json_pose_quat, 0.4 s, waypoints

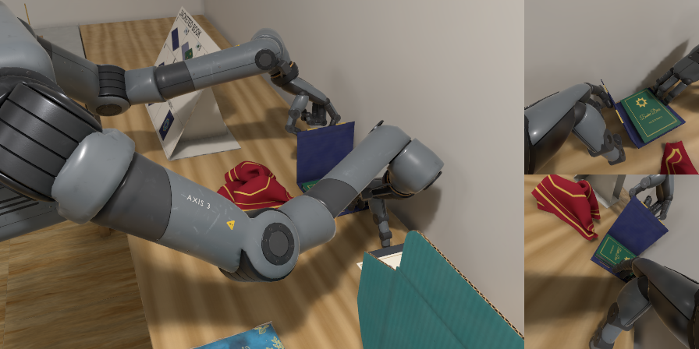R 664 -152 794, 1 -3 -100, 30 95 -2, 96, tips 17 -22 117, 30 115 119, 6 116 119, -19 116 116. L 684 81 890, -18 -29 -94, -97 23 12, 33, tips 17 -13 110, 27 -80 112, 6 -44 75, -13 -41 67. Base. Camera 18 -730 1448, 46 70 -54, 84 -54 1
{"right": {"position": [0.664, -0.152, 0.794], "rotation": [0.009, 0.154, 0.988, -0.013], "gripper": 0.096, "thumb": [0.017, -0.022, 0.117], "index": [0.030, 0.115, 0.119], "middle": [0.006, 0.116, 0.119], "ring": [-0.019, 0.116, 0.116]}, "left": {"position": [0.684, 0.081, 0.890], "rotation": [0.165, 0.619, -0.766, 0.058], "gripper": 0.033, "thumb": [0.017, -0.013, 0.110], "index": [0.027, -0.080, 0.112], "middle": [0.006, -0.044, 0.075], "ring": [-0.013, -0.041, 0.067]}, "base": [0.000, 0.000, 0.000]}

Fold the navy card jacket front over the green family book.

{"right": {"position": [0.664, -0.152, 0.786], "rotation": [0.002, 0.153, 0.988, -0.023], "middle": [0.006, 0.117, 0.120], "ring": [-0.019, 0.117, 0.116]}, "left": {"position": [0.682, 0.072, 0.866], "rotation": [0.148, 0.699, -0.699, 0.021], "thumb": [0.017, -0.012, 0.110], "index": [0.027, -0.080, 0.111]}}
